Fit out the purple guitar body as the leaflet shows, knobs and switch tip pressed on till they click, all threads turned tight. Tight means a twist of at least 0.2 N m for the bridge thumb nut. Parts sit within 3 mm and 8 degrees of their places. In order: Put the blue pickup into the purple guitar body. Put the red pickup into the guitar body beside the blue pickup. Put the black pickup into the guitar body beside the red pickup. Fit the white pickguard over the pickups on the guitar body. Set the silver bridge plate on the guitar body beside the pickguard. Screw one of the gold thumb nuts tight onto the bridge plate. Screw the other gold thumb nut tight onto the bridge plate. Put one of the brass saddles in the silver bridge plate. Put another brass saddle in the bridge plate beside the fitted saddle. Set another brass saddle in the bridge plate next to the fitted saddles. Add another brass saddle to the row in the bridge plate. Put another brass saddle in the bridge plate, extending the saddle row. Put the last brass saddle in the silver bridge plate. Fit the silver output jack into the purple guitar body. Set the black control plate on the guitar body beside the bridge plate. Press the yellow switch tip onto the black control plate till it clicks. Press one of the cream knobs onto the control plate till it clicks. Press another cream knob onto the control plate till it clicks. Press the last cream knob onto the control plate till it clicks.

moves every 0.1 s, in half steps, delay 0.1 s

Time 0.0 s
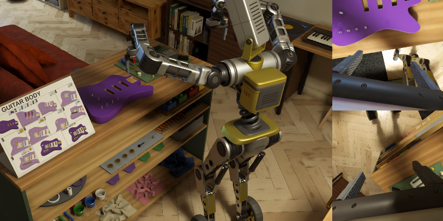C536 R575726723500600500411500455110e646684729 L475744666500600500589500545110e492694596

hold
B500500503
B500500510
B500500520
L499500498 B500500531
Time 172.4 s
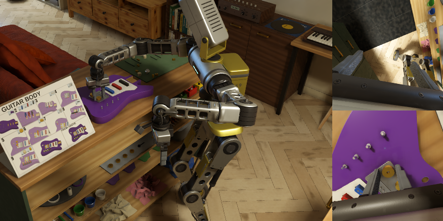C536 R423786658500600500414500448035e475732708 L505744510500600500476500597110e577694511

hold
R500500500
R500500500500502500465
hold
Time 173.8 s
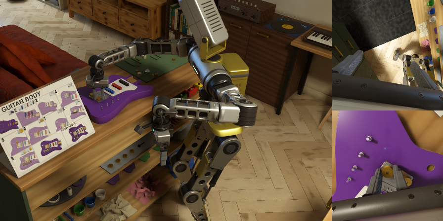C536 R423786658500600500400500500026e475733708 L505744510500600500476500597110e577694511

R501500501501602499500
R501500501501602499500
R501500501501604499500
R501500501500604500500
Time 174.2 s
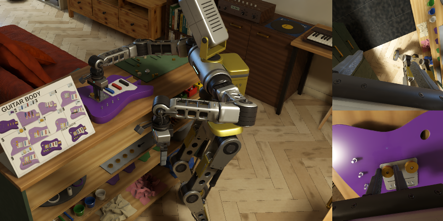C536 R423786658500600500429500571026e476734708 L505744510500600500476500597110e577694511

R501500501500604500500
R503498500500604500500
R503498500500602500500e502516496
R503498500500602500500
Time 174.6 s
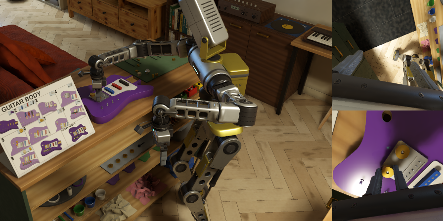C536 R423787658500600500500500600026e476736707 L505744510500600500476500597110e577694511

R503498500500604500500
R503498500499604499500
R503498500499602499500
R503498500500602500500
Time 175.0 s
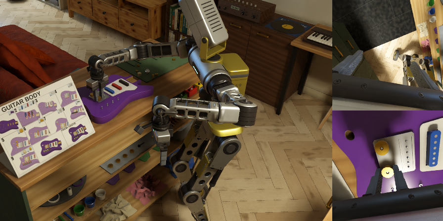C536 R423787658500600500571500571026e476739707 L505744510500600500476500597110e577694511

R503498500500604500500
R503498500500604500500
R503498500500602500500
R503498500500596500500
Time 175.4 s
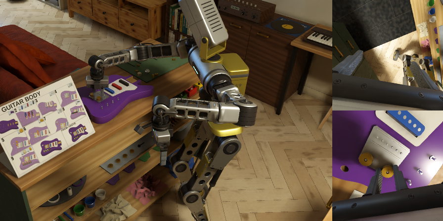C536 R423787658500600500600500500026e477740706 L505744510500600500476500597110e577694511

R503498500500560500500
hold
hold
R500498500500500500500
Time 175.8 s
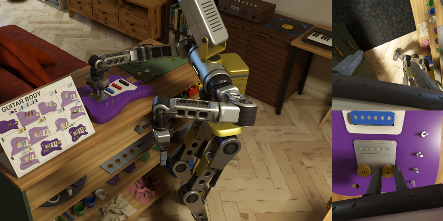C536 R423787658500600500590500456026e477742706 L505744510500600500476500597110e577694511

hold
hold
R503498500500500500510
R503498500500500500509
R500500500500492500500
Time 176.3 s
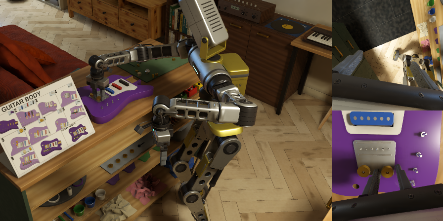C536 R423786658500600500589500455036e477742706 L505744510500600500476500597110e577694511

R497502500500452500500
R499502499500412500500
R500500500500394500500
R501500501500390500500
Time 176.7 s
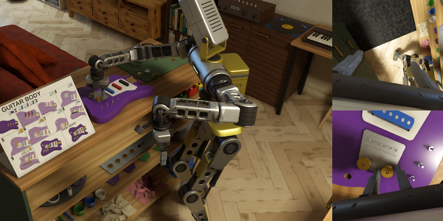C536 R423787658500600500600500499035e477741706 L505744510500600500476500597110e577694511

R500500500500390500500
R500500500500390500500
R500500500500390500500
R500500500500390500500
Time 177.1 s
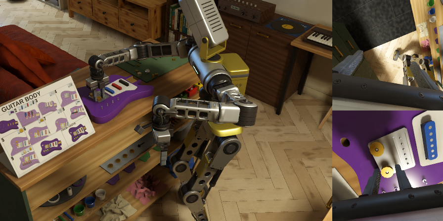C536 R423787659500600500568500573035e476738707 L505744510500600500476500597110e577694511

R500500500500390500500
R500500500500390500500
R500500500500390500500
R500500500500390500500
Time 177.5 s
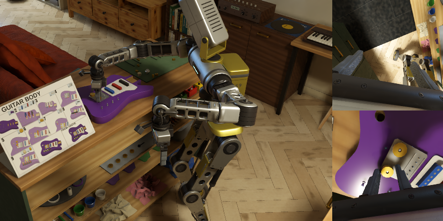C536 R423787658500600500491500600035e476736707 L505744510500600500476500597110e577694511

R500498500499390499500
R500500500500390500500
R500500500500390500500
R500500500500390500500
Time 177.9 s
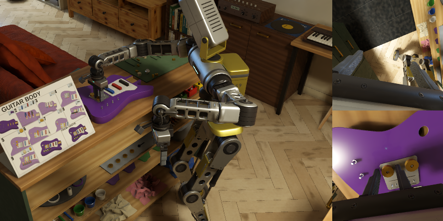C536 R423787658500600500420500560035e476735708 L505744510500600500476500597110e577694511

R500500500500392500500
R500500500499390499500
R500500500499390499500
R500500500500398500500
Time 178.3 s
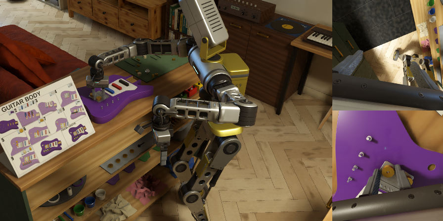C536 R423787658501600500402501481035e475733708 L505744510500600500476500597110e577694511

R500500500500436500500
hold
hold
R500500500500500500465
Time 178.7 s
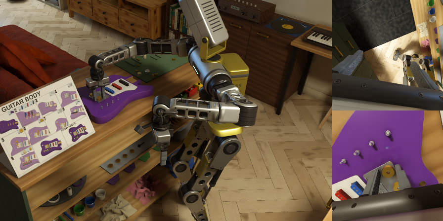C536 R423787659500600500416500446035e475733708 L505744510500600500476500597110e577694511

hold
hold
hold
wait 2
R501500501500546500500
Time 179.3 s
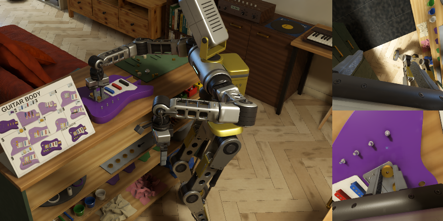C536 R423787658500600500416500446025e475733708 L505744510500600500476500597110e577694511

R501500501500594500500
R501500501500610500500
R501500501500610500500
R501500501500612500500
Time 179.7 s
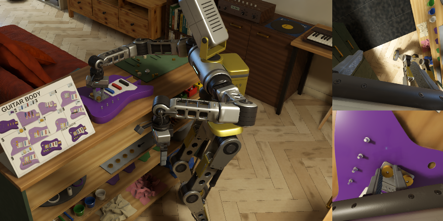C536 R423787658500600500400500507025e475733708 L505744510500600500476500597110e577694511

R501500501501612499500
R501500501501612499500
R500498500500612500500
R500498500500610500500
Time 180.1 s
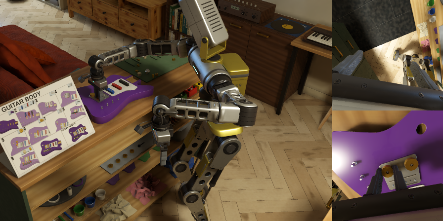C536 R423787658500600500439500580024e476735708 L505744510500600500476500597110e577694511

R500498500500610500500
R500498500500610500500
R500498500501610499500
R500498500501610499500
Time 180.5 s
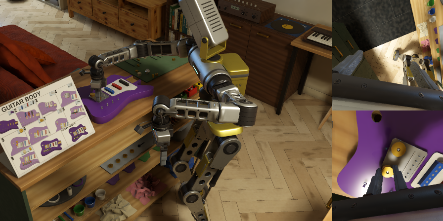C536 R423787658500600499518500598024e476736708 L505744510500600500476500597110e577694511

R500498500501610499500
R501498501501610499500e502516493
R501498501501612499500
R501498501501612499500
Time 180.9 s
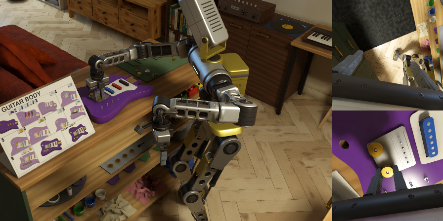C536 R423787658500600499585500552024e476739707 L505744510500600500476500597110e577694511

R501498501501610499500
R501498501501610499500
R501498501501602499500
R501498501501564499500
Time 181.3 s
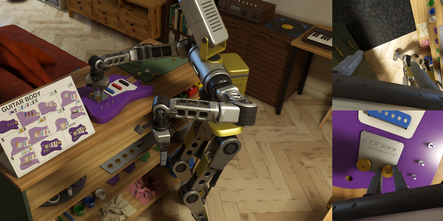C536 R423787658500600500596500472024e477741706 L505744510500600500476500597110e577694511

hold
hold
R501498501500500500500
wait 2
R501498501500500500511
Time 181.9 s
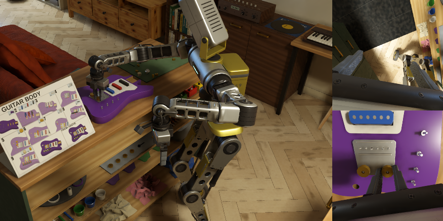C536 R423787658500600500589500454024e477742705 L505744510500600500476500597110e577694511

hold
hold
hold
R500500500500490500500
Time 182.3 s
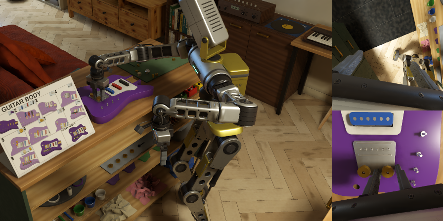C536 R423787659500600500589500454035e477742706 L505744510500600500476500597110e577694511

R500500500500454500500
R500502500500414500500
R500502500500396500500
R500500500500394500500
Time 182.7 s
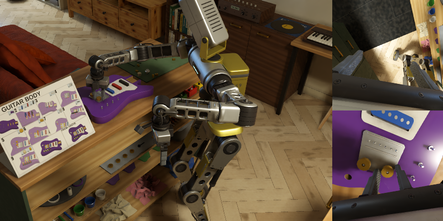C536 R423787659500600500600500497035e477741706 L505744510500600500476500597110e577694511

R500500500500392500500
R500500500500392500500
R501500499500392500500
R500500500500392500500
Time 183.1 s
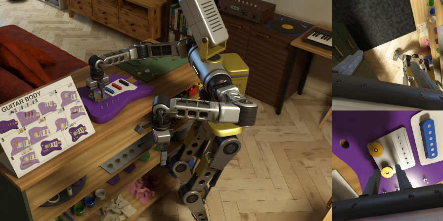C536 R423787659500600500571500571035e476738707 L505744510500600500476500597110e577694511

R500500500500392500500
R500500500500394500500
R500500500500394500500
R500500500500392500500
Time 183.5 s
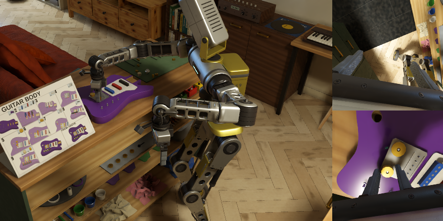C536 R423787658500600500497500600035e476737707 L505744510500600500476500597110e577694511

R500500500500392500500
R500500500500392500500
R500500500499392499500
R500500500499394499500
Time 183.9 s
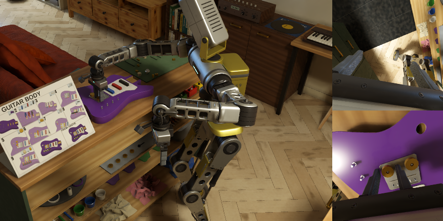C536 R423787658500600500425500566035e476735708 L505744510500600500476500597110e577694511

R499500501500394500500
R500498500500392500500
R500500500500392500500
R500500500500400500500
